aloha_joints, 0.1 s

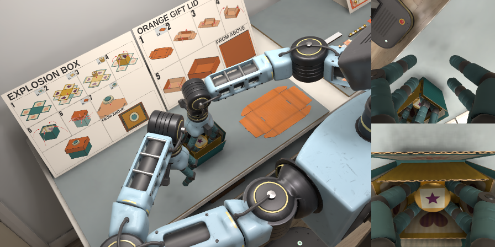R joints 81 -14 -97 57 -95 81 -19, 449 137 892, 0 0 -100, 2 -100 0, 32, tips 19 -24 130, 19 24 130, -19 23 131, -19 -25 131. L joints 91 82 -91 134 -91 89 98, 352 284 980, 1 0 -100, 70 72 0, 43, tips 19 29 131, 19 -29 131, -19 -29 131, -19 29 131. Torso joints 714. Base. Camera -110 489 1870, 53 -29 -80, -57 -82 -8
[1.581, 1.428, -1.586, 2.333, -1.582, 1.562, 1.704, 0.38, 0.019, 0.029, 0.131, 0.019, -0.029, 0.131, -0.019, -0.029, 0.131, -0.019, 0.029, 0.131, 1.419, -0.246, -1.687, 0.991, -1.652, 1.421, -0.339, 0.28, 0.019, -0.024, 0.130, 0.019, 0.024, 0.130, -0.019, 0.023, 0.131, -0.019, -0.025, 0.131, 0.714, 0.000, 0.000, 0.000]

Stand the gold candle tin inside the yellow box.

[1.581, 1.428, -1.586, 2.333, -1.582, 1.561, 1.704, 0.38, 0.019, 0.030, 0.131, 0.019, -0.030, 0.131, -0.019, -0.030, 0.131, -0.019, 0.030, 0.131, 1.404, -0.251, -1.697, 0.980, -1.661, 1.405, -0.342, 0.15, 0.018, -0.021, 0.130, 0.019, 0.017, 0.129, -0.019, 0.018, 0.130, -0.019, -0.019, 0.129, 0.714, 0.000, 0.000, 0.000]
